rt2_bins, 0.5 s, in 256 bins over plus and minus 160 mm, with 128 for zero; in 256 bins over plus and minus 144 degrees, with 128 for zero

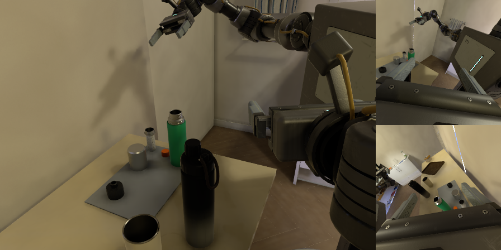R 471 -464 390, 51 78 -36, 73 -62 -29, 110. L 338 167 412, -20 -96 -19, -98 20 5, 110. Base. Camera 531 486 580, -11 -87 -48, -99 15 -4

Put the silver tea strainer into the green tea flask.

0 127 127 128 128 128 128 0 129 127 128 128 128 128 0 128 128 129
